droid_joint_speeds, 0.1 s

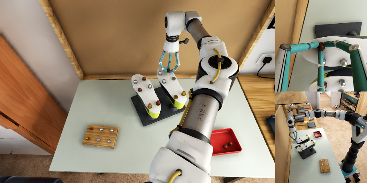R joints 90 47 -93 41 -87 86 18, 673 -468 181, 0 0 -100, -91 41 0, 13, tips 0 -13 199, 11 7 199, -12 6 200. Torso joints 381. Camera 39 -208 852, 61 -6 -79, -19 -98 -7

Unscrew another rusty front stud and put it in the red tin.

[0.00, -0.03, 0.03, -0.05, -0.03, 0.05, -2.07, 1.00, 0.000, 0.000, 0.000, 0.000, 0.000, 0.000, 0.000, 0.000, 0.000, 0.000]
